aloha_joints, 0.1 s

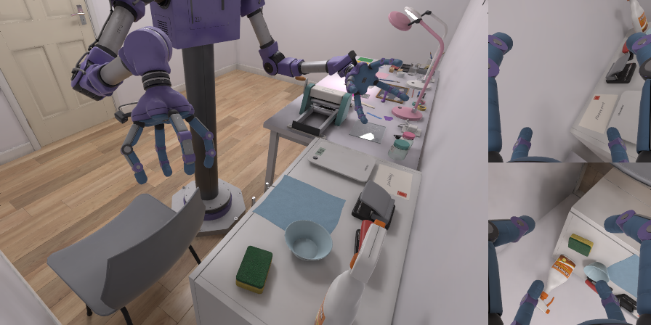R joints 17 44 105 63 -102 -43, 662 -523 1020, 56 -19 -80, 16 98 -12, 133, tips 0 -77 179, 76 0 179, 0 76 179, -76 0 179. L joints 16 17 91 90 -45 54, 782 228 1046, 83 -55 -7, -53 -83 17, 195, tips 0 110 179, 110 0 179, 0 -110 179, -110 0 179. Camera 1094 -735 1388, -57 56 -60, 68 73 4
[0.276, 0.294, 1.581, 1.562, -0.784, 0.947, 1.00, 0.000, 0.110, 0.179, 0.110, 0.000, 0.179, 0.000, -0.110, 0.179, -0.110, 0.000, 0.179, 0.301, 0.774, 1.824, 1.101, -1.788, -0.754, 0.68, 0.000, -0.077, 0.179, 0.076, 0.000, 0.179, 0.000, 0.076, 0.179, -0.076, 0.000, 0.179]

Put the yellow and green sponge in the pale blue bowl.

[0.277, 0.295, 1.580, 1.567, -0.785, 0.944, 1.00, 0.000, 0.110, 0.179, 0.110, 0.000, 0.179, 0.000, -0.110, 0.179, -0.110, 0.000, 0.179, 0.353, 0.584, 1.751, 0.836, -1.733, -0.898, 0.68, 0.000, -0.076, 0.179, 0.076, 0.000, 0.179, 0.000, 0.076, 0.179, -0.076, 0.000, 0.179]
